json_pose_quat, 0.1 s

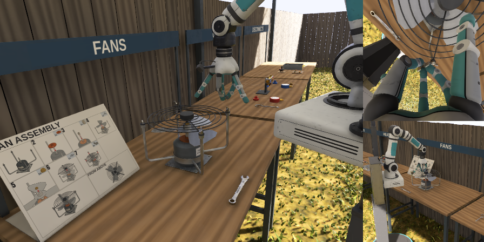R 441 137 277, 0 -1 -100, 40 -92 0, 10, tips 0 -13 146, 100 -33 140, 7 11 146, -8 11 146, -96 -31 142. Base. Camera -227 779 526, 78 -51 -35, -57 -82 -6
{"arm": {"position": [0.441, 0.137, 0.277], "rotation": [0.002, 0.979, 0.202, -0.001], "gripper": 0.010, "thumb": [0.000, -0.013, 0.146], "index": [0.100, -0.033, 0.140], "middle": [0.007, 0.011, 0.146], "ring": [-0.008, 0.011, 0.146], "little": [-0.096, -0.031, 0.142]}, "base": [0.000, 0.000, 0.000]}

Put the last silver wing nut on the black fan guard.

{"arm": {"position": [0.468, 0.187, 0.277], "rotation": [-0.001, 0.957, 0.290, 0.000], "gripper": 0.000, "thumb": [0.000, -0.008, 0.143], "index": [0.101, -0.033, 0.139], "middle": [0.005, 0.007, 0.144], "ring": [-0.005, 0.007, 0.143], "little": [-0.101, -0.033, 0.139]}}
